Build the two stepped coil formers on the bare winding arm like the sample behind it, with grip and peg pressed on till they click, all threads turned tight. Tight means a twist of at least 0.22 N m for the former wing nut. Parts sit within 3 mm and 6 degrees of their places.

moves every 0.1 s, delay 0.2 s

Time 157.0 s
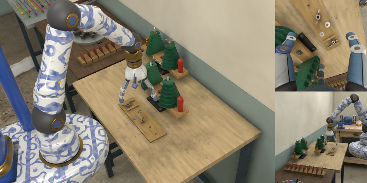C542 R478734508500600500415500552142t500419647i570541647m431540648e436616466

R500499500t500505500i498499500m501499500
R500496500t500512500i493496500m507496500
R500492500500501500500t500512500i490494500m509494500
R500491499500502500500t500509499i491495499m509495499
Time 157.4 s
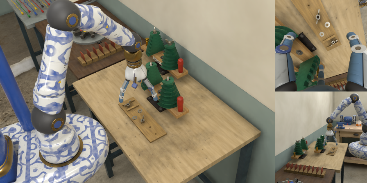C542 R478734508500600500415500552142t500421647i570540647m431540647e435616466

R500492498500504500500t500506499i491495499m508495499
R500497496500507500500t500505500i491495500m509495500
R499503494500509500500t500505500i490494500m510494500
R499507495500509500500t500506500i489494500m510494500
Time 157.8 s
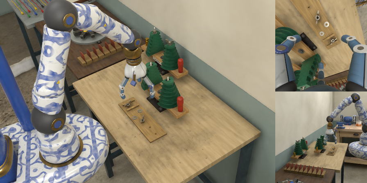C542 R478731508500600500417500556117t500434646i557533646m442533647e434615465

R500508496500508500500t500507500i490494500m509495500
R500508496500508501500t500507500i490494500m510494500
R500508496500507500500t500508500i490494497m510494499
R500508496500507500500t500508500i490494494m510494495e499502506
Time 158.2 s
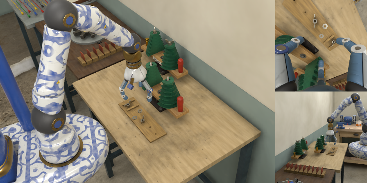C542 R478734505500600500425500566094t500441647i545526647m454527647e434615465

R499507497500506500500t500509500i490494490m511494490
R499505498500504500500t500508500i489493489m511494487
Rt500511495i490494492m510494491
Rt500512491i490495496m509495495
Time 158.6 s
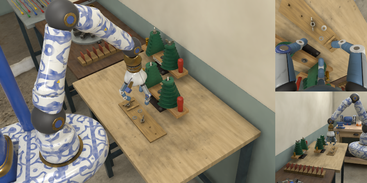C542 R477737504500600500432500574063t500453647i530517637m469518638e434616467

Rt500511488i493496498m507496498
Rt500512490i496498499m504498499
Rt500509495m503499500
Rt500507498
